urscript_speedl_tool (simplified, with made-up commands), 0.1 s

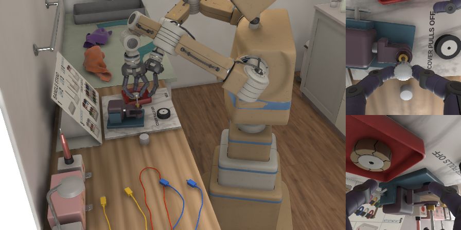R -165 832 1354, -40 76 -51, 79 0 -61, 70, tips 0 -44 146, 0 43 147. L -177 770 1230, 0 100 0, 98 0 20, 18, tips 0 17 145, 0 -17 146. Base. Camera 1711, -2 58 81, 100 4 0

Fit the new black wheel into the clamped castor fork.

right: speedl(in_tool([0.019, 0.188, 0.004, 0.47, 0.02, 0.50]), a=5)
right: rq_move(112)
right: set_thumb([0.000, 0.000, 0.000])
right: set_index([0.000, 0.000, 0.000])
left: speedl(in_tool([0.000, 0.000, 0.000, 0.00, 0.00, 0.00]), a=5)
left: rq_move(249)
left: set_thumb([0.000, 0.000, 0.000])
left: set_index([0.000, 0.000, 0.000])
set_base([0.000, 0.000, 0.00])
